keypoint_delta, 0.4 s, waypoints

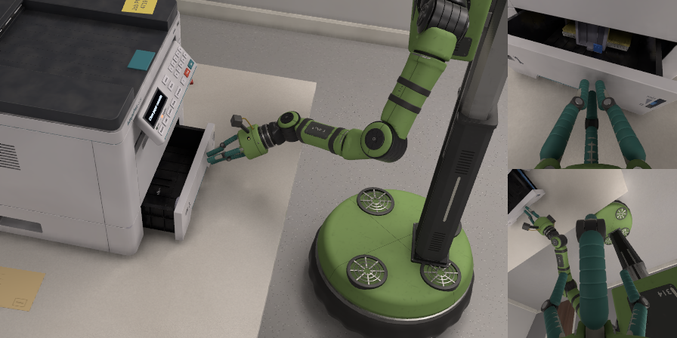R 168 957 1629, 0 100 0, 20 0 98, 102. L -56 1370 1387, -90 42 -12, -32 -44 84, 14. Camera 2195, 3 71 70, 100 -4 0

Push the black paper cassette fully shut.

R498501500501499500501499500 L414496508503504523502507514
